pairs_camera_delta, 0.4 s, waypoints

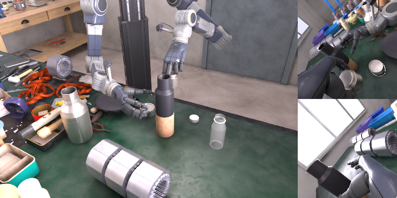R -8 3 897, 99 13 -4, -11 55 -83, 96, tips 15 -10 124, 21 104 125, 4 104 125, -13 105 122, -28 102 103. L 91 -92 991, 5 84 54, 44 -50 74, 50, tips 15 -14 125, 23 -79 126, 6 -79 125, -10 -41 60, -22 -40 54. Camera 646, -5 -84 -55

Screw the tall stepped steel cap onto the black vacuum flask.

R: position x=+65 y=+5 z=-6 rotation rx=+0.2 ry=-0.3 rz=+0.4 thumb thumb_x=+0 thumb_y=+2 thumb_z=+1 index index_x=+0 index_y=-2 index_z=+1 middle middle_x=+0 middle_y=-2 middle_z=+0 ring ring_x=+0 ring_y=-2 ring_z=+0 | L: position x=-2 y=-96 z=-27 rotation rx=-0.4 ry=-17.3 rz=-11.4 grip=-3 thumb thumb_x=+0 thumb_y=-2 thumb_z=+0 index index_x=+0 index_y=+2 index_z=+0 middle middle_x=+1 middle_y=+0 middle_z=+0 ring ring_x=+0 ring_y=+0 ring_z=+3 little little_x=+0 little_y=+0 little_z=+3
